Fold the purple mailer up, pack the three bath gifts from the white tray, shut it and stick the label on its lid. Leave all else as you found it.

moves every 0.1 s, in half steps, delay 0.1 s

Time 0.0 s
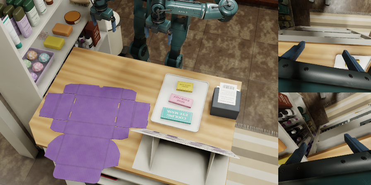C554 R441782565500600501589500455110e419755631 L512770527500600500590500456110e586723525

hold
B504502506
B515506520
B530512537
B541517552
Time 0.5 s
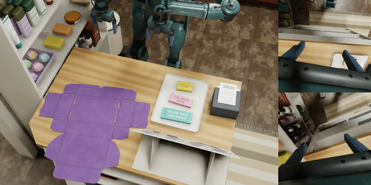C554 R445782555500600500592500460110e418755618 L518770521500600500592500461110e592723522

B546520559
B546520559
B540517551
B529512537
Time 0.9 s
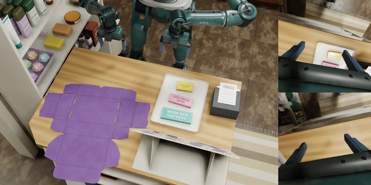C554 R458782521500600501597500477110e422755580 L536771500500600500597500477110e609723515

B514506519
hold
hold
hold
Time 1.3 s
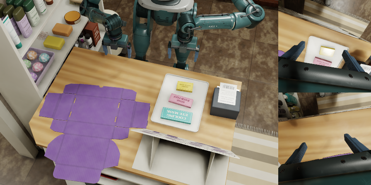C554 R462782516500600501598500480110e423755573 L540770497500600500598500480110e612723514

hold
hold
hold
hold
R499500498
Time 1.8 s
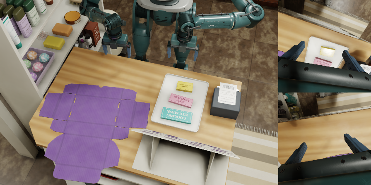C554 R462782516500600501598500480110e423755573 L540770497500600500598500480110e612723514

R497500490497502502500
R493500479492504502500
R487500464487504505500
R479500450481506506500
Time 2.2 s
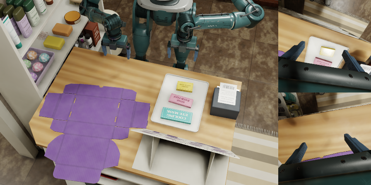C554 R460782511498600495597501478110e423754572 L540770497500600500598500480110e612723514

R472496438475508509500
R465492428470508512500
R455486415465508515500e499494489
R447476404461508520500e499494487
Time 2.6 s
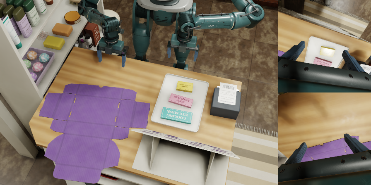C554 R452781496489596475596504471110e422752570 L540770497500600500598500480110e612723514

R441466398456506524500e498490485
R432452394452504529500e494486485
R425436389448502534500e493486483
R421420391446498539500e492484482
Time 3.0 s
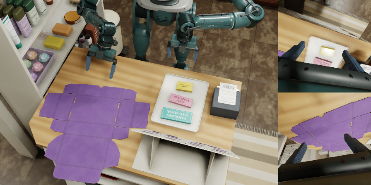C554 R438771473469578445593512465110e421750566 L540770497500600500598500480110e612723514

R423404394447494545500e492482482
R427388401448492551500e494480481
R436376410451488559500e493480479
R451368420454484566500e491480480
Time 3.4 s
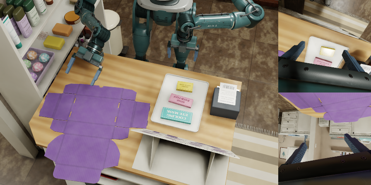C554 R422748451452537421587533463110e419745561 L540770497500600500598500480110e612723514

R466364427457480572500e492478482
R486366437463478578500e492476482
R505376447472476582500e492476482
R520392454480476584500e492476482
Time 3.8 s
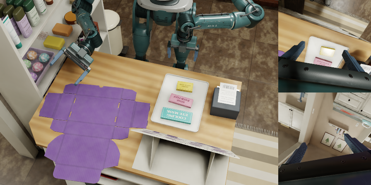C554 R418721437459488409564567462110e418740557 L540770497500600500598500480110e612723514

R531412457488476589500e492474482
R541440459496478591500e492472482
R543468462504480589500e492472482
R539494463513482589500e494474485
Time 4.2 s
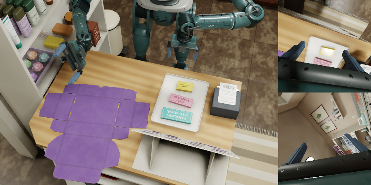C554 R426707428491468406516593467110e416734552 L540770497500600500598500480110e612723514

R526520465521484587500e494474485
R512540468526488584500e494472485
R493558472531494581500e492472486
R476570477535498576500e495474487
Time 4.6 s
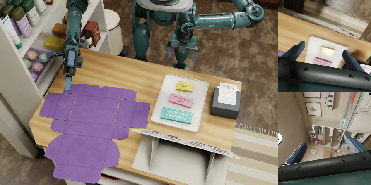C554 R429714421515489402458589483110e415728549 L540770497500600500598500480110e612723514

R455574484539500570500e495474487
R441572492540504565500e496472489
R427570500540508560500e496474489
R418564509539510554500e497478490
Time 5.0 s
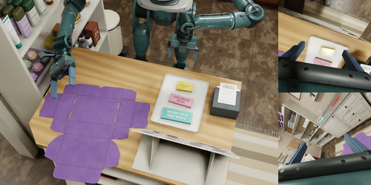C554 R417730419509524403420559507110e414723547 L540770497500600500598500480110e612723514

R413556516539512549500e497480490
R414544522538514543500e498480492
R419536527534514536500e498482492
R424528528529514532500e499486494
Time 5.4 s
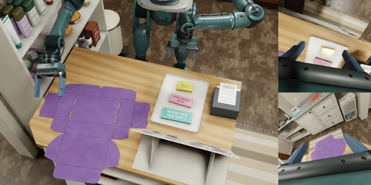C554 R398740423489550414407525527110e413719545 L540770497500600500598500480110e612723514

R433522528526512527500e500486496
R443514525522512520500e500486496
R454508521518510515500e502490495
R469506517511508512500
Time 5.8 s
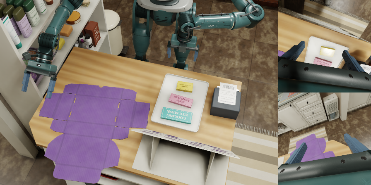C554 R386744429473560425407505537110e413716544 L540771497500600500598500480110e612723514

R481502511507504508500
R491502505
hold
hold
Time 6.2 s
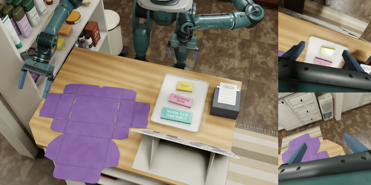C554 R383744430469561427408500539110e413716544 L540770497500600500598500480110e612723514

hold
L498500497498500501500
L494500490495500503500
L488500479491498505500
L483500469488498507500
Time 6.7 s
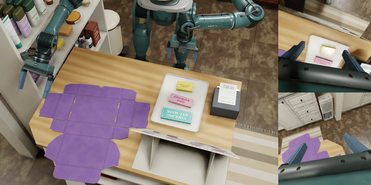C554 R383744430470561427408500539110e413716544 L539770495498600497598501481110e612723514

L477498458482498508500
L471494448476498511500
L464488440473498513500e491494491
L461484430468498516500e488492491
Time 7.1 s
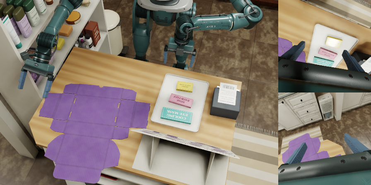C554 R383744430470561427408500539110e413716544 L532769484491598481598506482110e610723513

L457478423463500516500e488496491
L453468416460502518500e486498492
L449456412456504520500e483498491
L445446409452506520500e483496491
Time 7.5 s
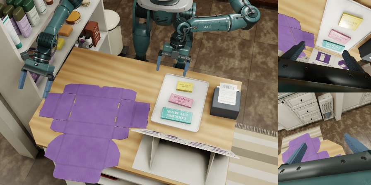C554 R383744430470561427408500539110e413716544 L522763466478586454597512478110e606722511

L442434411446510518500e481498490
L439422415443514518500e480494488
L437412423441518517500e480494488
L431402433437522514500e478496489
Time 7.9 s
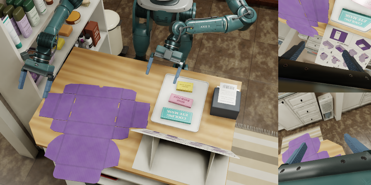C554 R383745430470561427408500539110e413716544 L509747448463557427592513463110e602721508

L428394448435526511500e475494489
L424390467433530507500e474494489
L421390485431534504500e474494489
L417396503432536497500e471492489
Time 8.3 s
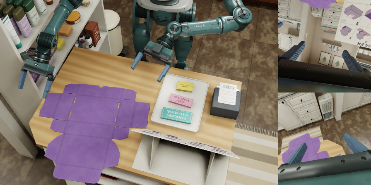C554 R383744430470561427408500539110e413716544 L493724439443516419581494442110e596719505

L416408521433540491500e471492489
L416422538433540487500e471490489
L416442551434542480500e469490490
L418462562434542472500e470490491
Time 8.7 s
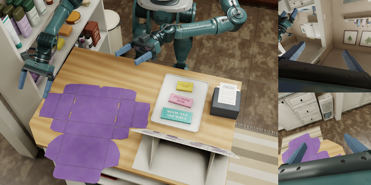C554 R383744430470561427408500539110e413716544 L475707447421488440558455433110e589716503

L424488565436540467500e470490491
L430512564439538461500
L438532557442534452500
L449552549444530449500e468484492
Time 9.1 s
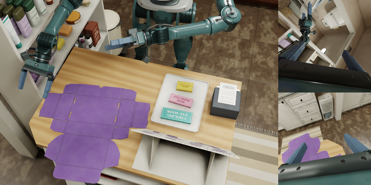C554 R383744430470561427408500539110e413716544 L459708460405493470521415452110e582713501

L462568535445528446500e470490496
L475580516447522442500e470488496
L488582500451518440500e469480494
L503584485453510439500e472482495
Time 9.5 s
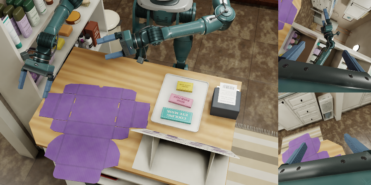C554 R383744430470561427408500539110e413716544 L453725464405526484475404489110e576711500

L515578469455506440500e474488498
L526568456458500441500e471486498
L536558446458496441500e474484498
L544546439460492444500e476482497
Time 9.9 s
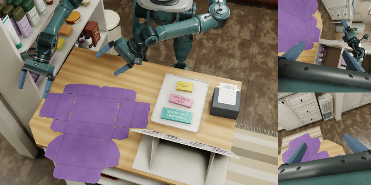C554 R383744430470561427408500539110e413716544 L459740456424558471436425518110e570708499

L548532434465490449500e477484499
L551518435467488452500e477484499
L552506437467486457500e479488500
L551496440469484460500e480492502
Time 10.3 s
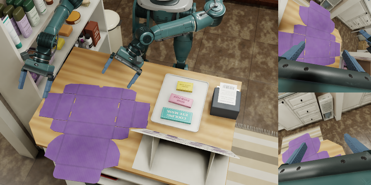C554 R383744430470561427408500539110e413716544 L470744442451571449413459527110e565705499

L548490446472484465500e479488500
L546484454475484471500e484490500
L542480461477484474500e487494501
L536478466480486477500e485496502
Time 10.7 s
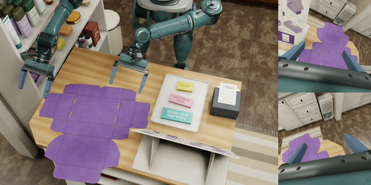C554 R383744430470561427408500539110e413716544 L480741431475568431403485521110e562703500

L530480472485488481500
L522482478488490486500
L517486486490492490500
L513490490492496493500
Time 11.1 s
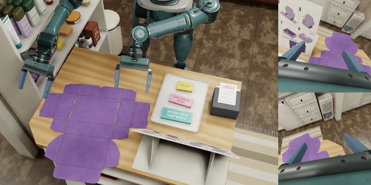C554 R383744430470561427408500539110e413716544 L485737426488563423401499515110e560701500

L506494494496498497500
hold
hold
hold
hold
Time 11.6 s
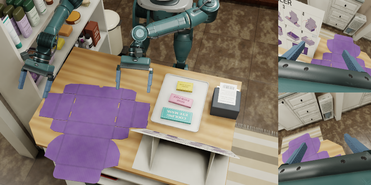C554 R383744430470561427408500539110e413716544 L486736426489562422401500514110e560701500

hold
L499502503
hold
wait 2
R500502500 L502502499e500510500
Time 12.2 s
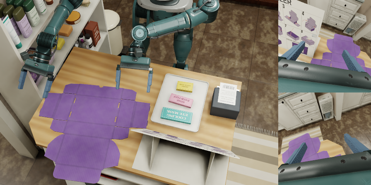C554 R383744430470561427408500539110e413716544 L486737426489562422401500514110e560701500

R500510500e502510499 L500510500e500518500
R500522500e502522499 L500524500e500526500
R500536500e502532499 L500536500e498532501
R500548500e502538499 L500546500e498540501
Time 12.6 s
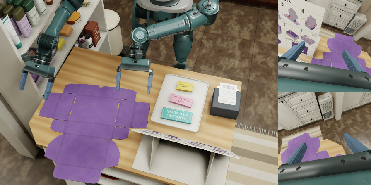C554 R383749430470561427408500539110e413720544 L486742426489562422401500514110e560706500

R500542500e499536498 L500540500e499538498
R500540500e499538498 L500540500e500538500
R500534500e499536498 L500534500e500536500
R500534500e501536497 L500534500e500536500
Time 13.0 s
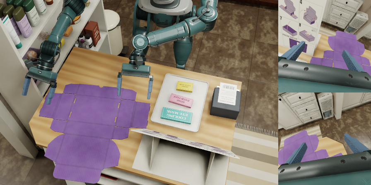C554 R383758430470561427408500539110e413728544 L486750426489562422401500514110e560714500

R500536500e502536499 L500536500e500536500
R500534500e500534500 L500534500e500532500
R500532500e499532498 L500532500e500532500
R500532500e499532498 L500532500e500534500
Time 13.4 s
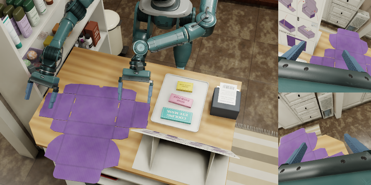C554 R383765430470561427408500539110e413736544 L486758426489562422401500514110e560722500

R500534500e500534500 L500536500e500534500
R500534500e499534498 L499534498e500534500
R500536500e500536500 L500534500e500534500
R500536500e500536500 L500536500e500536500
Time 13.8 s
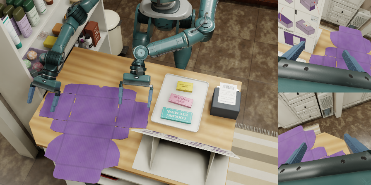C554 R383773430470561427408500539110e413743544 L486765426489562422401500514110e560729500

R500534500e499536498 L500534500e500536500
R500536500e499538498 L500536500e500538500
R500538500e500538500 L500538500e500538500
R500532500e499534498 L500532500e500534500
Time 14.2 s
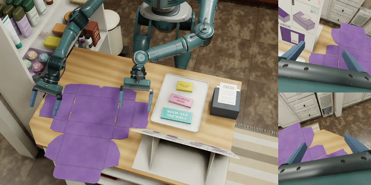C554 R383781430470561427408500539110e413751544 L486773426489562422401500514110e560737500

R500520500e499526498 L500520500e500526500
Re497514499
hold
hold
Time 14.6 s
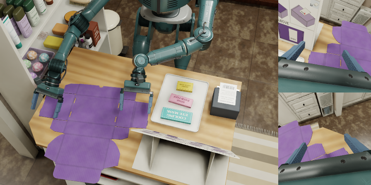C554 R383783430470561427408500539110e413755544 L486776426489562422401500514110e560741500

hold
hold
R498510501501500502484 L499514494500500500484
R498518501501500502468 L498526488500500500468
R497524499 L497532486
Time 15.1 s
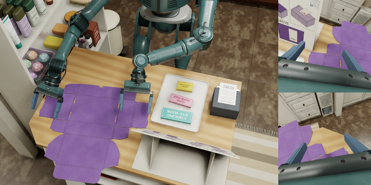C554 R383785430469561427408500539103e413755544 L486778425489562422401500514101e559742500

R496524500500500500463 L497530486500500500465
R497522502 L498530488
R498522501500500500465 L498530488500500500466
R497522499 L497530486
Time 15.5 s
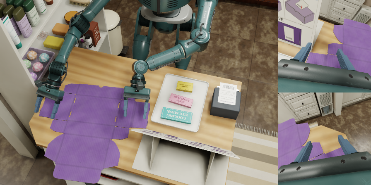C554 R382789431469561427408500539067e414757544 L485784422489562422401500514065e556745501

R497522499500500500466 L497530486500500500468
R497522499 L498530488
R498522501500500500468 L498530488500498500470
R497522502 L497530486e478504510
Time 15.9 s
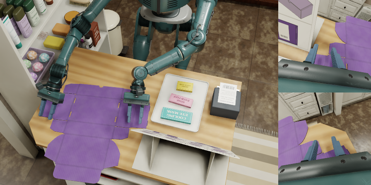C554 R382794430469561427408500539031e415758544 L484791419489562422401500514029e552748503

R496522500500500500473 L497530486500500500475e477498508
R496524500 L498528488
R498526501 L499528489
R500528500 L499532494
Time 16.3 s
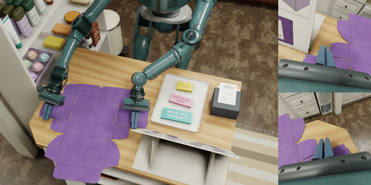C554 R381799431469561427408500539000e416759543 L484797416490562422401500513000e547749505

R500528500 L499530498
R500520500 L500520500
L499514498500500500500
hold
